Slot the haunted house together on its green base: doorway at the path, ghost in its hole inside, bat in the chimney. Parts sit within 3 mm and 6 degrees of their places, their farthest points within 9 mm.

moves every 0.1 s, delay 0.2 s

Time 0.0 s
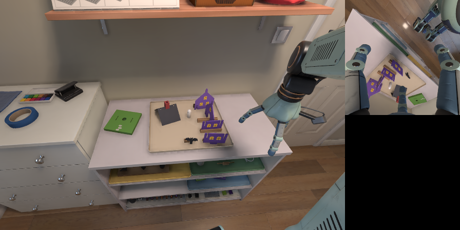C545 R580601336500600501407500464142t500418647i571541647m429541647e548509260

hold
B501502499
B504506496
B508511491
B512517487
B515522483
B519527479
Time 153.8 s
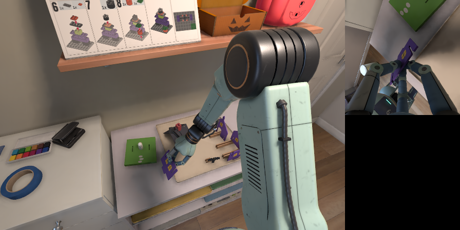C545 R501659337451585480579553531001t500489646i506504646m494504646e539529309

hold
hold
R491497505501501496500
R482496509501502492500
R471494514502502488500
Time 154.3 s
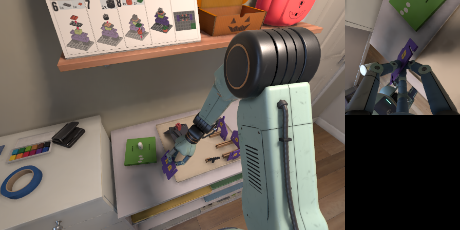C545 R501658337451585480579553531001t500489646i506504646m494504646e539529309

R464493518503503485500
R461492519503504483500
R460492520503504483500
R459492521504504483500
R460492520505504483500
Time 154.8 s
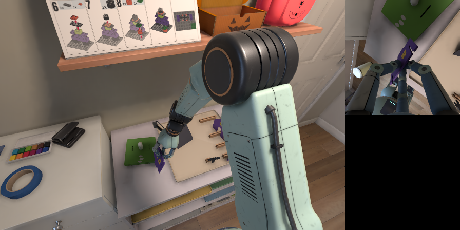C545 R486656345471595486590532529001t500489646i506504646m494504646e528528305

R461492519505504483500
R461493520505505483500
R461495520505505483500
R460497520505504484500
R462502519505503485500
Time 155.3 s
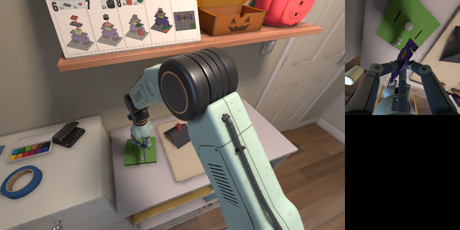C545 R465651355501600495597500524001t500489646i506504646m494504646e510537306

R463509519505503485500
R466519517505503486500
R469528515505503488500
R479527511504502492500
R488521507503501495500
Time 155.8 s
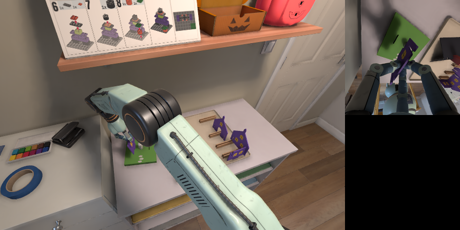C545 R445654365529596503594470516001t500489646i506504646m494504646e489565310

R495511503
R498505501
hold
hold
R500501500
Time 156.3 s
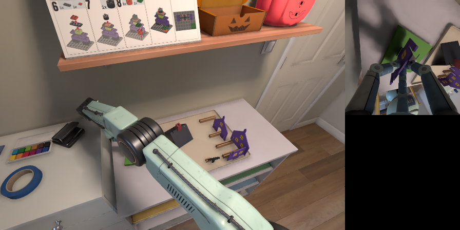C545 R439664368538592506591462513001t500489646i506504646m494504646e481585311

R499502499500499500500
R498502499
R496502499
R496502500
R497502500
R501500500500500505500
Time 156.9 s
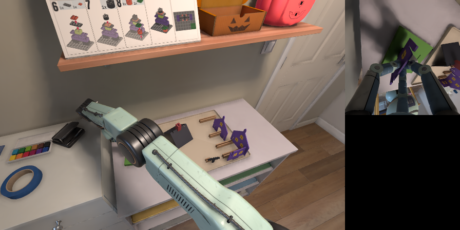C545 R438664368538592507591462513001t500489646i506504646m494504646e481587311

R506499501499500509500
R510498501498500511500
R509499501498500512500
R510500501499501512500
R510500501499500512500
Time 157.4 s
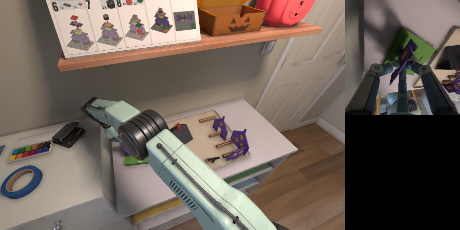C545 R439664368528596505595471514001t500489646i506504646m494504646e484576312

R512501502498500512500
R512503502498500511500
R508503501499500507500
hold
hold
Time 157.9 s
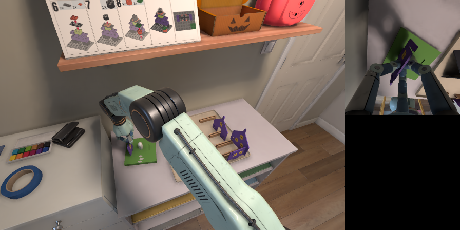C545 R444664369507600502599493514001t500489646i506504646m494504646e494561314

hold
Rt500512494i486491491m514492491
R500504500501500500500t500519489i478487483m522487483
R500505500t500523486i474485478m526485478
R500506500
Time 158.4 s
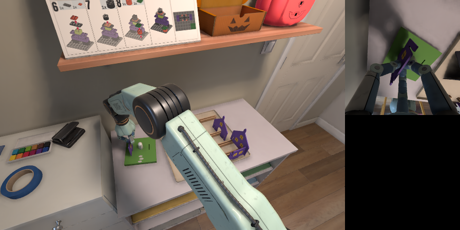C545 R445664369504600502599496514000t500489646i506504646m494504646e495559314

hold
hold
R500500500t500518489i478486483m521487483
R499496500500500497500t500516491i481488486m518488486
R495496500500500493500t500514492i483489488m516490488
R492497499501500489500t500513493i485490489m515491490
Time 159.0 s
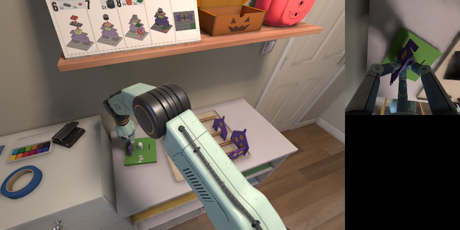C545 R445664368504600503599496514000t500490646i505504646m495504645e496559314

R489500499501500486500t500512494i486491491m514491491
R488502499502500483500t500511494i487492491m513492491
R489503499502500483500m512492492
R490502499502500486500t500511494i488492492
R493501499501500489500m512493492
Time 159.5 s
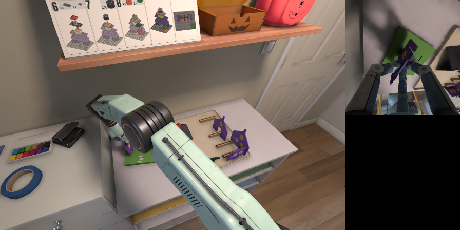C545 R441663368527596505595472514000t500489646i505504646m494504646e487571312

R495501499501500492500t500510495
Rm511493493
Ri489493493
hold
hold
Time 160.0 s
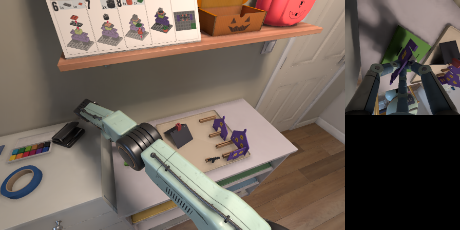C545 R438664368541591507590458512001t500489647i505504646m494504646e480590311

R499502499
R498504499
R497505499
R496504499
R495502499
R496501500500499501500
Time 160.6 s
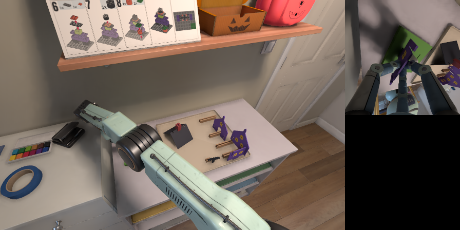C545 R438665367541591507590458513001t500489647i506504646m494504646e479592311

R502500501500499506500
R508499501499500511500
R511496501498500514500
R511497502498500515500
R511498501498500514500
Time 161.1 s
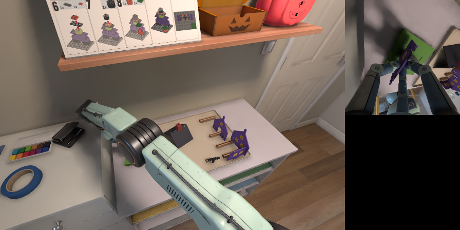C545 R437666367534594507593466514001t500489647i505504646m494504646e482583311

R512499501498500514500
R513501502498500514500
R513502502498501513500
R508502501499501509500
hold
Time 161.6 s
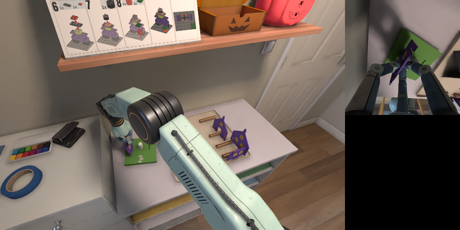C545 R443665368508600503599491515001t500489647i505504646m494504646e493562313

hold
hold
R501502501499500500500t500512494i486491491m514492491
R501503501499500502500t500519489i478487483m522487483
R501505501t500523486i474485478m526485478
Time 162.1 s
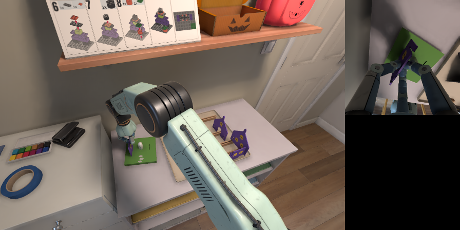C545 R445665368500600502599500514001t500489647i505504646m494504646e497558314

R500508500
R499511500
R499511501t500522486
hold
hold
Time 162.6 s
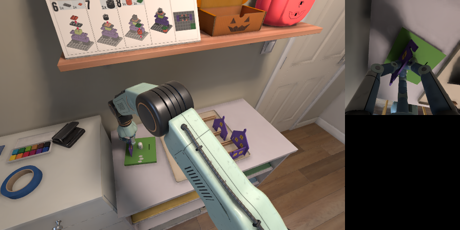C545 R445667369498600502599502514000t500490646i505504645m495504645e497558315

R500504500i475484478
hold
Rt500517490i480488485m520488485
R500502500t500506497i493496496m507496496
R500501500t500499500i501500500m499500500
R500501500t500497500i502501500m497501500
Rt500496500i504502500m496502500
Rt500493499i508504500m493504500
Rt500493500i508504501
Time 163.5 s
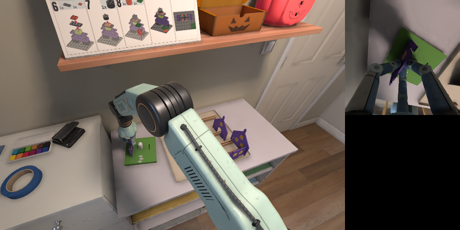C545 R445667369498600502599502514003t500487647i506505646m493505646e497559315

Rt500498500m495503501
hold
R500498500t500497500i506503500m494503500
R500487500m495503500
R502477500
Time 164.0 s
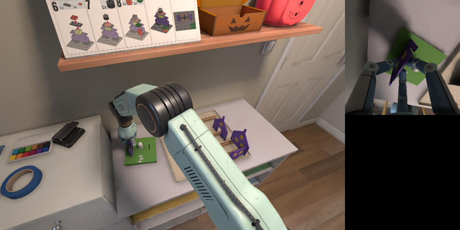C545 R445668369498600501599502514019t500481646i514509647m486509646e497559315

R510475501500499500500
R521480502
R536486503499498499500
R548492504499497499500
R554494505500497499500
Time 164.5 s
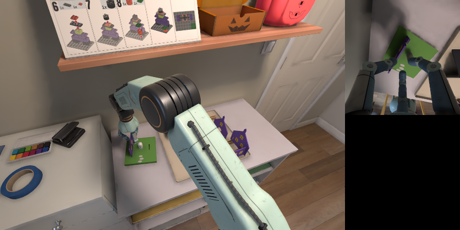C545 R450658369498600502599502515029t500478646i520512646m481511646e501552313

R555494505500498499500
R556494505500498499500
R556494505500497499500
R555494504500497499500
R556494504500497499500
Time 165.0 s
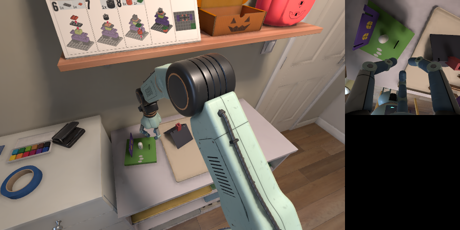C545 R478654372499600501598501520029t500478646i520512646m481512646e516540313

R556494504500497499500
R556494505500497499500
R555494505500497499500
R555495505500497499500
R555494505500497499500
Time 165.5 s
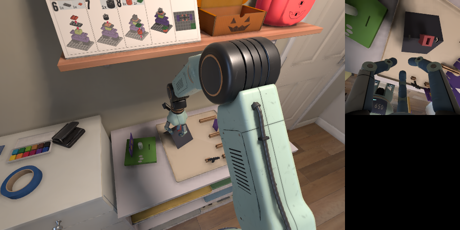C545 R508651376500600502597500525029t500477646i520512646m481512646e530533312

R556494504500497499500
R555494504500497499500
R556494505500497499500
R556494505500497499500
R555495505500498498500
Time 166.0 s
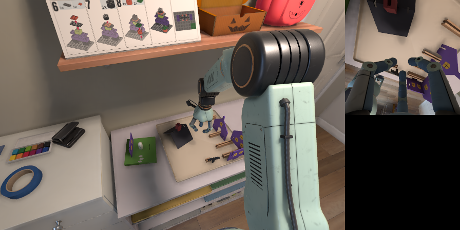C545 R538648379500600502595499531029t500478646i520512646m481512646e544530311

R554495505500498498500
R555495505500497499500
R553496504500497499500
R550499504500497499500
R536505503
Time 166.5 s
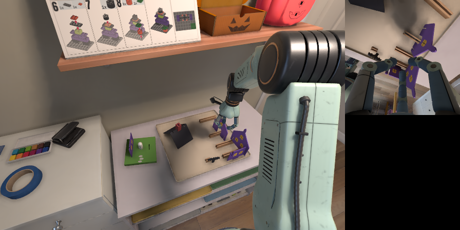C545 R568645382502600502593498536029t500477646i520512646m481512646e556531312

R522510502500499499500
R510508501
R503503501
hold
hold
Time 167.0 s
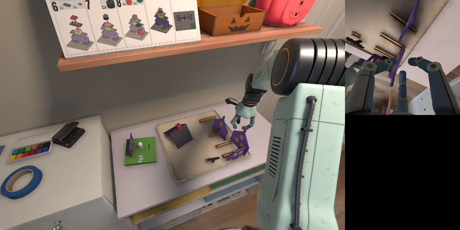C545 R585647384503600502592497539029t500478646i520512646m481512646e564534315

hold
hold
R500510499
R500521499t500504500i496498500m504498500
R500526500499499500500
R500523501t500504500i496498500m504498500
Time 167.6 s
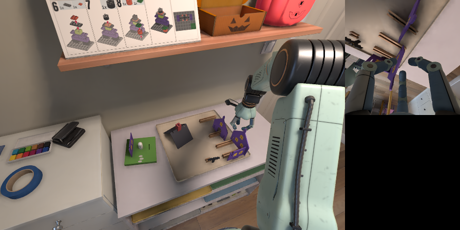C545 R585650384503600502592497539029t500478646i520512646m481512646e564535316

R500520501500500500500t500505498i494496497m506496497
R500515500t500499500i500499500m500499500
R500508500t500504498i494496497m506496497
Rt500509496i489494494m511494494
Rt500511496i487493493m513493493
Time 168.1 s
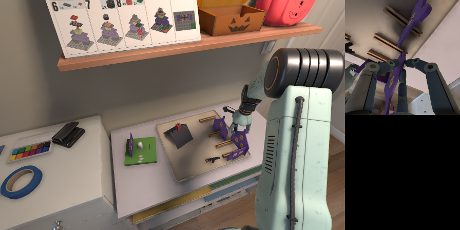C545 R585661384503600501592497539017t500483645i514508645m486508645e565541321

Rt500497502i502501502m498501502
Rt500505498i493495497m507495497
Rt500515490i482489486m518488486
Rt500520487i476486480m524486480
Ri479488482m521487482
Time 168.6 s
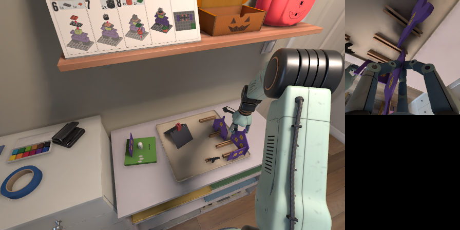C545 R585661384503600501592497539002t500488644i507504643m493504643e565541321

Rt500519488i477487481m523487481
hold
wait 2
R500496500
R500492500
R500487500
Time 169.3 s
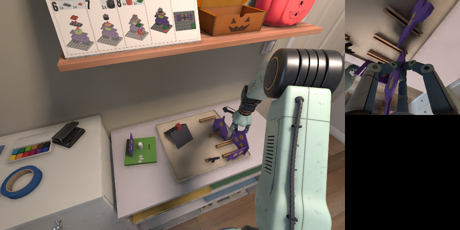C545 R585661384503600501592497539000t500490643i505504642m495504642e565541321

R500483500
R500481500
R500483499
R500489500
hold
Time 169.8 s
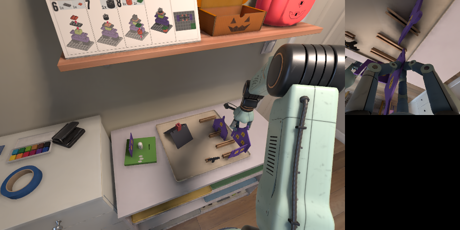C545 R585654384503600501592497539000t500490643i505504642m495504642e564537318

hold
hold
R500499500
R500498501e499502498
Re498507494
Re497512492
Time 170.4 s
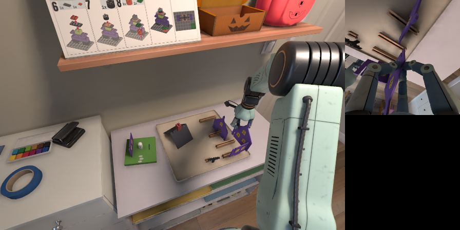C545 R585651384503600501592497539000t500490643i505504642m495504642e564536317

Re497514490
R500498500e497513490
R500500500e498513492
Re498510494
R500500501
